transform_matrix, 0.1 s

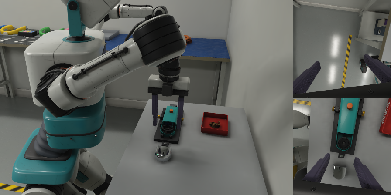R 356 -82 903, 0 0 -100, 96 -27 0, 70. L 387 454 940, 0 0 -100, 0 -100 0, 128. Base. Camera 224 -868 1373, 7 90 -43, 100 -7 1
right matrix: 0.272 0.962 0.001 0.356 0.962 -0.272 0.004 -0.082 0.004 0.000 -1.000 0.903; gripper: 0.070
left matrix: 1.000 0.001 0.000 0.387 0.001 -1.000 -0.001 0.454 0.000 0.001 -1.000 0.940; gripper: 0.128
base: 0.000 0.000 0.000

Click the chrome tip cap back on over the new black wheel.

right matrix: 0.270 0.963 -0.002 0.345 0.963 -0.270 -0.001 -0.118 -0.001 -0.002 -1.000 0.893
left matrix: 1.000 0.001 0.000 0.387 0.001 -1.000 0.000 0.454 0.000 0.000 -1.000 0.940
